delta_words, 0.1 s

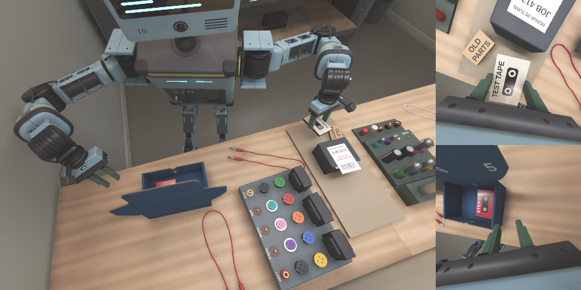R -378 636 242, 37 91 -17, -82 24 -51, 32. L 393 693 507, 8 99 -13, -88 0 -47, 63. Base. Camera 795, -3 86 50, 100 3 0

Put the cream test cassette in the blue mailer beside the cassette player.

R right 0 L left 24 up 23 near 23 cw 1 close 3 B500500500
